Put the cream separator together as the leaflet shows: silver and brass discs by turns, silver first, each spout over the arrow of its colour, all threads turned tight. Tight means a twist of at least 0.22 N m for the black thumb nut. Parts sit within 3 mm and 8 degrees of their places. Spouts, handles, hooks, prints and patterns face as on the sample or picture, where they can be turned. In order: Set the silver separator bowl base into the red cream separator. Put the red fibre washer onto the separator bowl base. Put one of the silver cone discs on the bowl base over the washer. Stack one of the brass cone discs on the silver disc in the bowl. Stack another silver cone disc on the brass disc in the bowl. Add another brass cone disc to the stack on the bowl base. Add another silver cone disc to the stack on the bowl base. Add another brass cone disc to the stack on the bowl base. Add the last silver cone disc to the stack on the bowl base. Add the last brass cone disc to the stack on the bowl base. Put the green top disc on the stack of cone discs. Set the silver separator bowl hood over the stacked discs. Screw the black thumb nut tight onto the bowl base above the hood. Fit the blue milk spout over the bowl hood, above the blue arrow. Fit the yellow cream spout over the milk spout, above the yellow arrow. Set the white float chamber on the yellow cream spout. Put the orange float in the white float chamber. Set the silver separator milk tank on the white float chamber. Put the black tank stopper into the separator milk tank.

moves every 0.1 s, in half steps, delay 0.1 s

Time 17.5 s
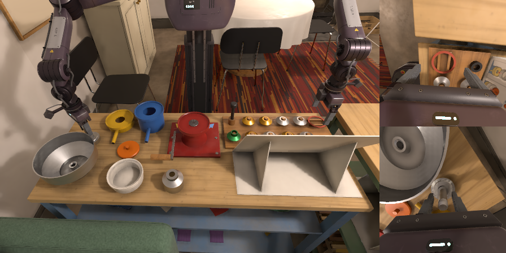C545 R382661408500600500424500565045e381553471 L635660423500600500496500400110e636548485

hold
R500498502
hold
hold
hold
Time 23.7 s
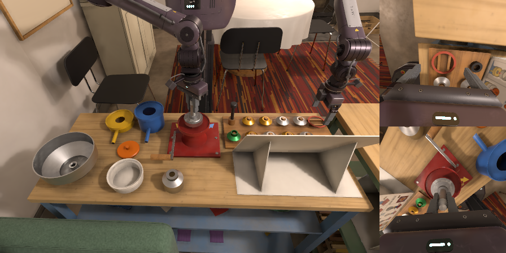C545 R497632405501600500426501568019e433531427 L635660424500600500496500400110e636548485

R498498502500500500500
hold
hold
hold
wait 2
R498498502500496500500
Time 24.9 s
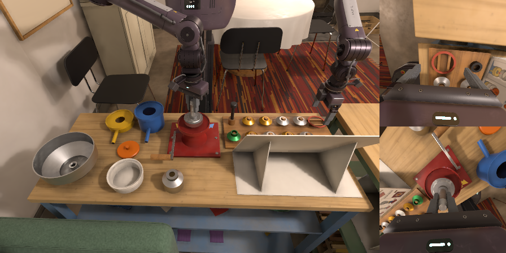C545 R497632405500600500418500557019e433530427 L635660424500600500496500400110e636548485

R498502502500474500500
R498502502500474500500
R498500502500474500500
R498498502498474500500
R498500504498474500500
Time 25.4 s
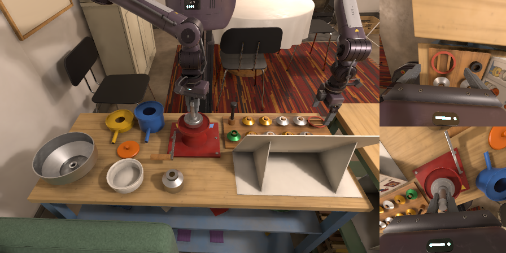C545 R497633405500600501406500535019e434529427 L635660423500600500496500400110e636548485

R498500502500474500500
R498502502500474500500
R498502502500474500500
R498498502500508500500
hold
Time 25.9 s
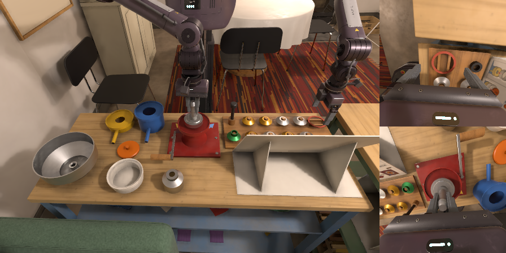C545 R497633405500600500401500513019e435528427 L635660424500600500496500400110e636548485

R498496502
hold
hold
R500502502500502500500
R498508502498506500500
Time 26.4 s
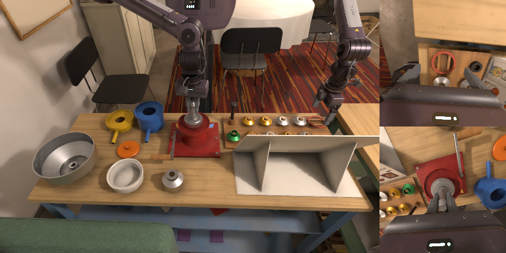C545 R497634405500600500402500521019e435529427 L635660423500600500496500400110e636548485

hold
hold
hold
R500500502500500500526 L500518500500500500481
L500538496
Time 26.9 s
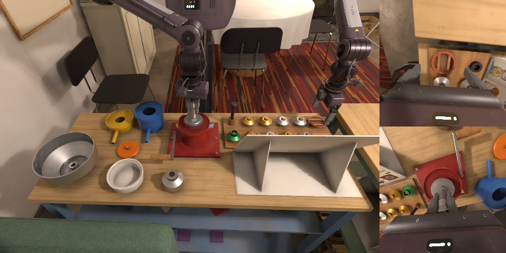C545 R497635405500600499403500523019e435530427 L635660423500600500496500400110e636548485

L500546496
R498500502 L498540500
L498522502
hold
hold
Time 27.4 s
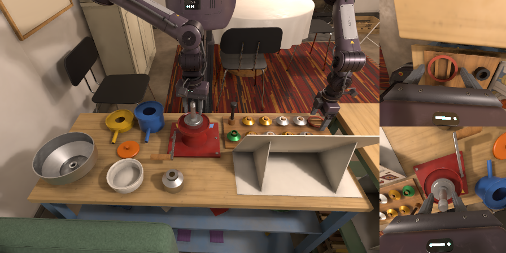C545 R497635405500600500403500523045e435530427 L635670423500600500496500400091e635551480

L498496502498500500481
hold
hold
hold
hold
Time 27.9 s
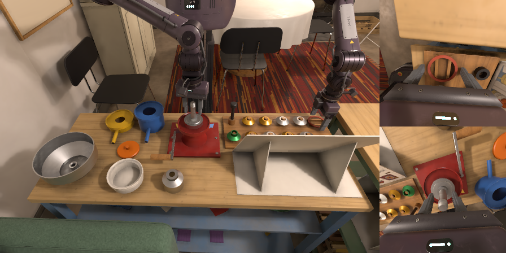C545 R497635405500600499403500524045e435530427 L635670423500600499496499400087e635551480

hold
hold
hold
R498470502500500498515 L496474502
R498440502 L488452501
R496430504 L454448498
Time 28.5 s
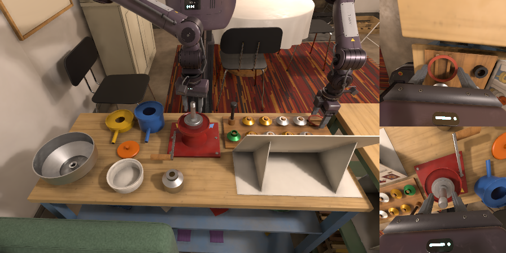C545 R497631405501600500403501524045e434529427 L635666422500600499496499400075e635551481

R494440504 L418454492
R480462501500498500500 L399456487
R460484498500496500500e479486511 L387458486502500500500
R426498496500492500500e453488520 L382460488
R396504497500488500500e428494530 L385460486
